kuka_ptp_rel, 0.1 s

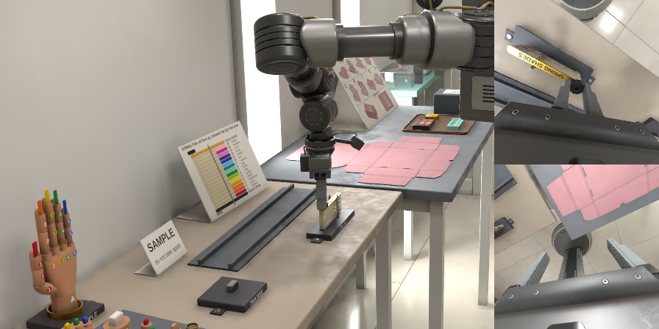R joints 139 18 -124 139 -46 20 -155, 356 -151 296, 0 0 -100, 0 -100 0, 110. L joints 98 48 -123 126 -65 -11 -165, 393 319 81, 0 0 -100, -51 86 0, 24. Torso joints 765. Camera -532 1737 665, 60 -75 -28, -79 -61 -6

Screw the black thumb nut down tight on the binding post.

L: PTP_REL {A1 -0.01, A2 0.00, A3 0.01, A4 -0.08, A5 0.01, A6 0.04, A7 -0.07}
L: GRIP(18.8)
